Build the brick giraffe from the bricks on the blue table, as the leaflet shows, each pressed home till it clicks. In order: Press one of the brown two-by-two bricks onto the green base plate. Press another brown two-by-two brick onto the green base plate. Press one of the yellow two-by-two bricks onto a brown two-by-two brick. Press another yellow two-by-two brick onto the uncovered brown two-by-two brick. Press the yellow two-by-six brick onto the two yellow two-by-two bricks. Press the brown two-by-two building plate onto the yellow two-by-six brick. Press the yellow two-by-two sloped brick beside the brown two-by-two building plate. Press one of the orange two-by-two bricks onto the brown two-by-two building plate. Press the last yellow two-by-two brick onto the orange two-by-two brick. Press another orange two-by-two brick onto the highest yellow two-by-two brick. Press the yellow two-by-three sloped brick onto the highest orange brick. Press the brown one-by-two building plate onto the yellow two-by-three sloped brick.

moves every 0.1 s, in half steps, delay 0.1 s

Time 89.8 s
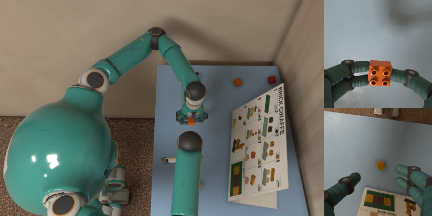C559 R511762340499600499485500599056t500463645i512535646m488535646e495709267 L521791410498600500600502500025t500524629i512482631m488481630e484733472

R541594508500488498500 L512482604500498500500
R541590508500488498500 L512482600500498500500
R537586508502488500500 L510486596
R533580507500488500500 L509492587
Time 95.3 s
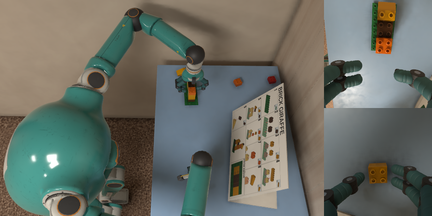C559 R523806344500600499469500595041t500470645i512528646m488528646e499737274 L522778438500600500600500502045t500532629i512470630m488470630e464720486

Rt500504500i500496500m500496500 L483442426
Rt500504500i500496500m500496500 L483448428
Rt500504500i500496500m500496500 L485456434
Rt500504500i500496500m500496500 L487474446
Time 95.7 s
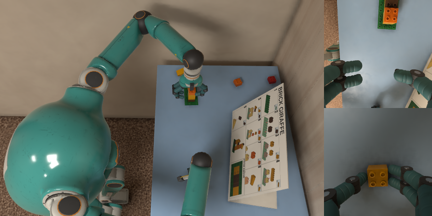C559 R523808344500600500469500595032t500475645i512524646m488524646e499738274 L518765422500600500600500502045t500532629i512470630m488470630e473720481

Rt500499500i500499500m500499500 L490490459
Rt500511497i500492498m500492498 L494498477
Rt500522491i500484494m500484494
Rt500531485i500477491m500477491
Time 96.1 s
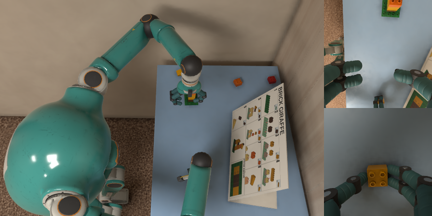C559 R523808344500600500469500595029t500476645i512522646m488522646e499738274 L516762413500600500600500502045t500532629i512470630m488470630e479719476

hold
R500496498i500476491m500476491
R500472496
R499444492500498500500
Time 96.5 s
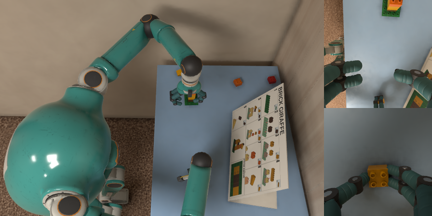C559 R523808343500600500469500595025t500479644i512521646m488521646e499737274 L516762413500600500600500502045t500532629i512470630m488470630e479720476

R499422474500494500500
R497414453500488500500
R494420435500486500500
R492430421500486500500
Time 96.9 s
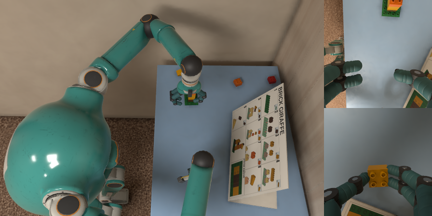C559 R523792338500600500464500593025t500479644i512521646m488521646e497729268 L516762413500600500600500502045t500532629i512470630m488470630e479720476

R492440419500486502500e459460430
R494450421500486502500
R496472435500486500500
R497492453500486500500
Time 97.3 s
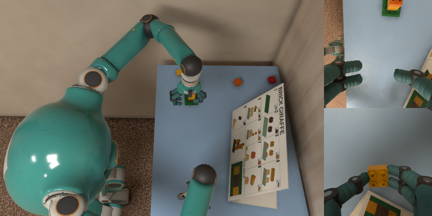C559 R521779321500600500455500589025t500479644i512521646m488521646e489721253 L516762413500600500600500502045t500532629i512470630m488470630e479720476

R497500474
R499500492498498502500
hold
hold
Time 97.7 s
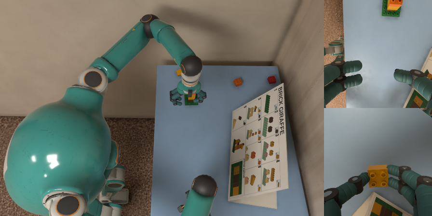C559 R520778314500600500449500586025t500479644i512521646m488521646e485721248 L516762413500600500600500502045t500532629i512470630m488470630e479720476

hold
B501500505
B503500513
B505500522
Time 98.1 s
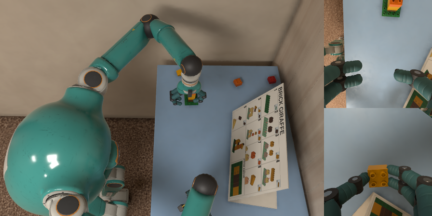C559 R521778315500600500449500586025t500479644i512521646m488521646e486721249 L516762413500600500600500502045t500532629i512470630m488470630e479720476

B506500531
B507500540
R500500500 B509500548
B511500556
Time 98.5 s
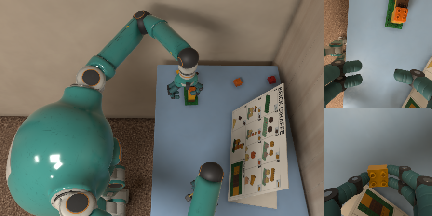C559 R527778325500600500441500581025t500479644i512521646m488521646e498721257 L513762423500600500599500512045t500532629i512470630m488470630e470720483

B512500562
B513500568
B514500571
B515501576
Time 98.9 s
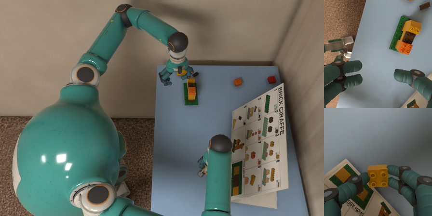C559 R536778349500600499427500568025t500479644i512521646m488521646e520721276 L504762442500600500595500530045t500532629i512470630m488470630e451720493

B515501579
B515501580
B516500580
B516500579
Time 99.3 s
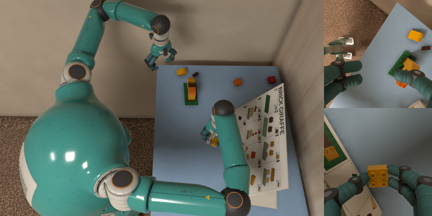C559 R541778381500600499413500549025t500479644i512521646m488521646e543721307 L487762464500600500586500552045t500532629i512470630m488470630e424720501

B515500578
B514501575
R497500500501500499500 B514501572
B513500566
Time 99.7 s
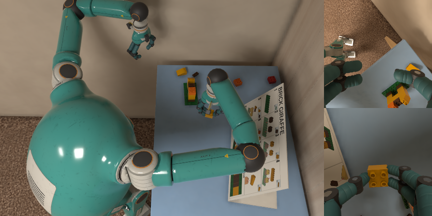C559 R538778413500600499404500527025t500479644i512521646m488521646e558721342 L467762482500600500571500570045t500532629i512470630m488470630e396720502

B512500561
R502500499 B510500554
B509500547
B508500540
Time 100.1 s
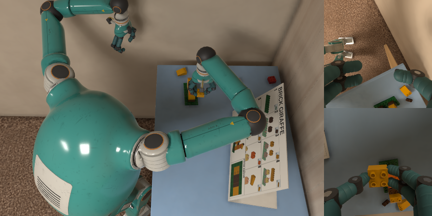C559 R530778438500600500400500509025t500479644i512521646m488521646e563721371 L448762491500600500557500582045t500532629i512470630m488470630e374720498

B506500531
B504500521
Rt500528487i500475490m500475490 B502500512
hold
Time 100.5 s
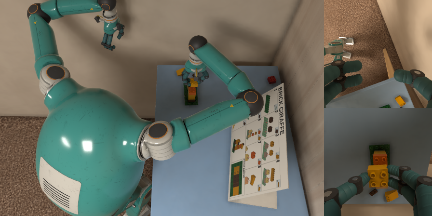C559 R525778450500600500400500499025t500479644i512521646m488521646e564721387 L437762495500600500548500588045t500532629i512470630m488470630e363720495

hold
hold
hold
hold
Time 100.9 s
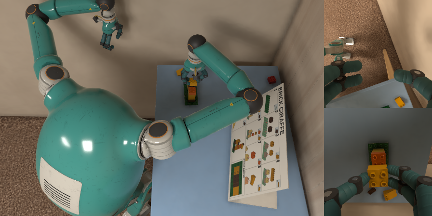C559 R524778450500600500400500498025t500479644i512521646m488521646e564721388 L436762495500600500548500588045t500532629i512470630m488470630e363720494

R504504498
R507506497
R505506498
R502502499
hold
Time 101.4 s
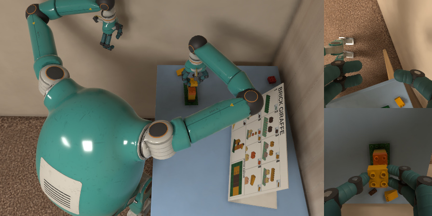C559 R525779450500600500400500498025t500479644i512521646m488521646e564721387 L436762495500600500548500588045t500532629i512470630m488470630e363720494

hold
R495516489500500504500
R493530479501500506500
R495528485500500504500
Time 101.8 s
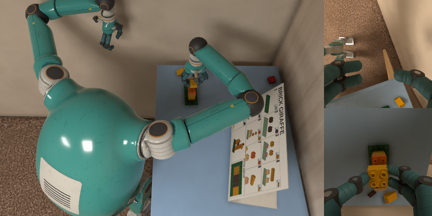C559 R524781448498600500400498498025t500479644i512521646m488521646e565722386 L436762495500600500548500588045t500532629i512470630m488470630e363720494

R498518496
hold
hold
R500500500
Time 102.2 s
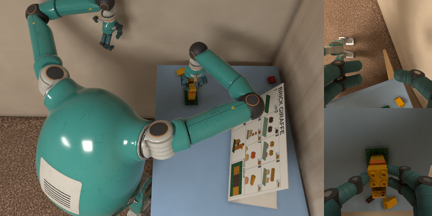C559 R524784447497600500400497498025t500479644i512521646m488521646e566724384 L436762495500600500548500588045t500532629i512470630m488470630e363720494

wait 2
R500506500
R500512500
R500512500
R500510500
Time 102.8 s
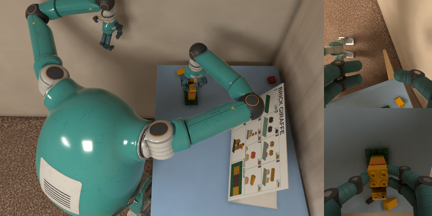C559 R524786447497600500400497498025t500479644i512521646m488521646e566725384 L436762495500600500548500588045t500532629i512470630m488470630e363720494

R500510500
R500514500
R500520500
R500522500
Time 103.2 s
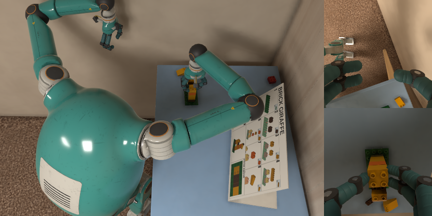C559 R524788447497600500400497498025t500479644i512521646m488521646e566725384 L436762495500600500548500588045t500532629i512470630m488470630e363720494

hold
Rt500529486i500477491m500477491
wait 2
R500512500t500515494i500488496m500488496
R500508500t500499500i500499500m500499500
R500504500t500499500i500501500m500501500
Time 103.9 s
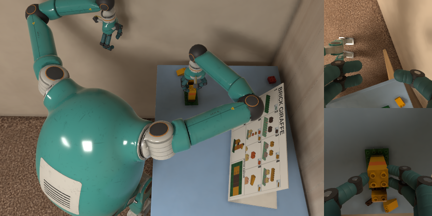C559 R524788447497600500400497498026t500478644i512521646m488521646e566726384 L436762495500600500548500588045t500532629i512470630m488470630e363720494

Rt500498500i500502500m500502500
R500502500t500497500i500503500m500504500
Rt500494500i500507500m500507500
Rt500493501
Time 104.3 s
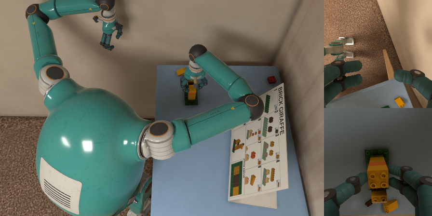C559 R524788447497600500400497498033t500475644i512524646m488525646e566726385 L436762495500600500548500588045t500532629i512470630m488470630e363720494

Rt500495501
R500496500t500495501i500504501m500504501
R500476500t500493500i500507500m500507500
R505452502i500506500m500506500
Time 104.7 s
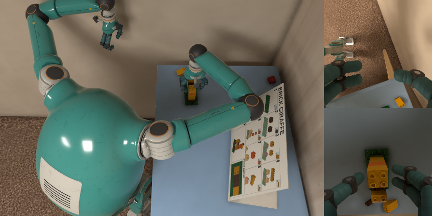C559 R524787447497600500400497498046t500468645i512531647m488531647e566726385 L436762495500600500548500588045t500532629i512470630m488470630e363720494

R531446510500496500500i500504500
R558452522500490500500t500499500
R578468529500488500500e500486496
R587482534500490500500e498488501
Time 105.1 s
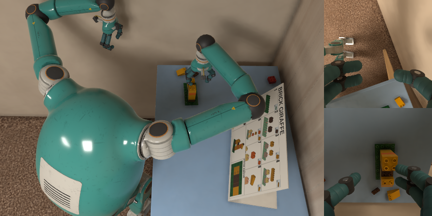C559 R532776451497600500400497493056t500463645i512536646m488536646e566722383 L436762495500600500548500588045t500532629i512470630m488470630e363720494

R590492535499490498500
R590496537501488497500
R590504535499488498500
R590504537501488497500
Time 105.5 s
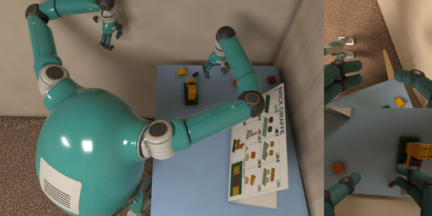C559 R552775458498600499401498485056t500463645i512536647m488536646e565721385 L436762495500600500548500588045t500532629i512470630m488470630e363719494

R588510536501488497500
R587520534501488497500
R582536532501490497500
R573552531501490497500
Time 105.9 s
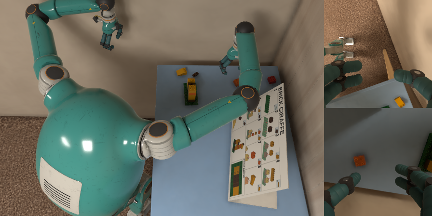C559 R572778466498600499403498476056t500463645i512536647m488536646e562724392 L436762495500600500548500588045t500532629i512470630m488470630e363719494

R554564524501488497500
R535568515501488497500
R519562509501488497500
R509548505501490497500
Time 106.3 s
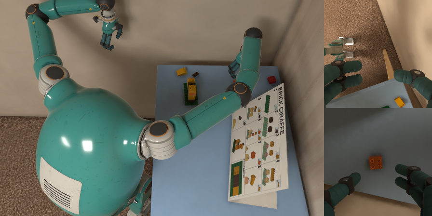C559 R582791470499600499405499468056t500463645i512536647m488536646e558730400 L436762495500600500548500588045t500532629i512470630m488470630e363720494

R503526501501494497500e501506497
hold
hold
hold
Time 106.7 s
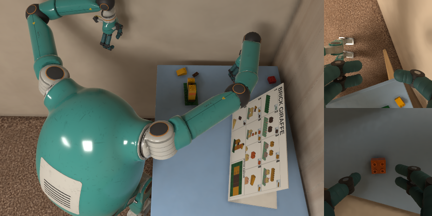C559 R583796471500600500407500464056t500463645i512536647m488536646e558733401 L436762495500600500548500588045t500532629i512470630m488470630e363720494

R501518502t500504500i500496500m500496500
R500536500t500505500i500495500m500495500
R498544501t500505500i500495500
R500542500t500505500i500495500m500495500
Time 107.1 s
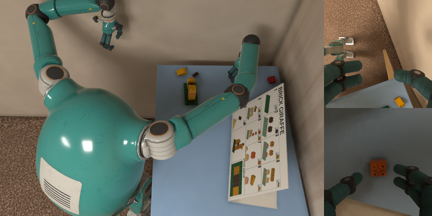C559 R583801471500600500407500464049t500467645i512532647m488533646e558735401 L436762495500600500548500588045t500532629i512470630m488470630e363720494

R500534500t500505500i500495500m500495500
R500526500t500505500i500495500m500495500
R500514500t500505500i500495500m500495500
Rt500505500i500495500m500495500
